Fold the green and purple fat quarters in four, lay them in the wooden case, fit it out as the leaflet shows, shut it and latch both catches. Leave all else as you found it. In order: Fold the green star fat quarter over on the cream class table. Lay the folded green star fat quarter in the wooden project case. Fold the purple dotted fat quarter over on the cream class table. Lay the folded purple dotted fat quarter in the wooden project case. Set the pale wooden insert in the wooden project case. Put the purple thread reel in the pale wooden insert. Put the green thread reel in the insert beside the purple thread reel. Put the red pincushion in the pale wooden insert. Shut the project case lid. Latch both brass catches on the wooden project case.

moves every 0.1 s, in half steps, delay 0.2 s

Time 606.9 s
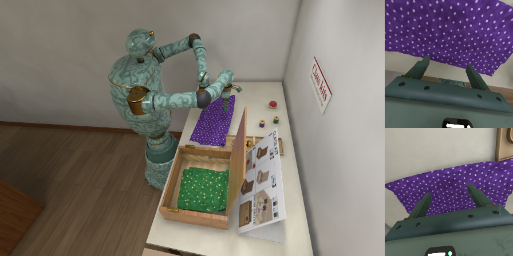C545 R529712504500600500478500403088e493645442 L496712512500600500478500403088e485625576

hold
hold
hold
hold
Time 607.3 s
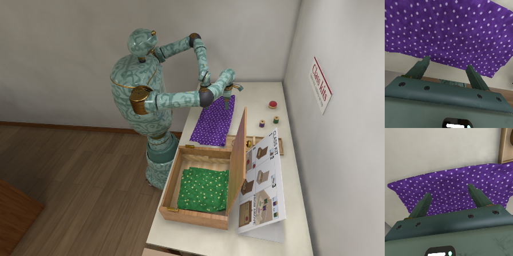C545 R530711505500600500478500402088e494645443 L497711513500600500478500402088e485625577

hold
hold
R465508479500502500492 L497508528500500500492
R430518457500504500485 L497518555500502500484
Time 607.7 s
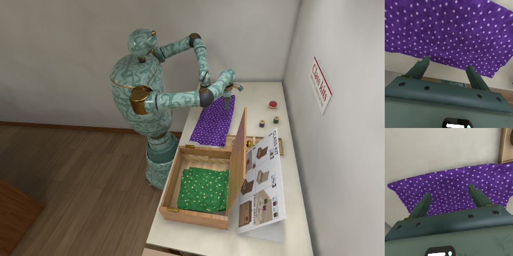C545 R530711505500600500478500402088e494645443 L497712513500600500478500402088e485625577

R413520448500504500500 L496520568
R413520448500504500492 L496520568500502500493
R413522448 L495522570
R415522447499504502492 L496522568500502500492
